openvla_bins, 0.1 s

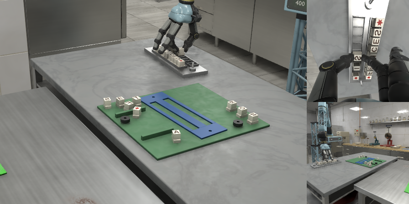R 108 -219 1987, -10 92 37, -89 9 -45, 16, tips 0 -21 175, 30 103 173, 0 18 178, -30 94 176. Camera 702, 2 -91 -42

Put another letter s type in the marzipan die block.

128 130 129 128 128 128 1 128 128 128 128 128 128 128 128 128 128 128 128
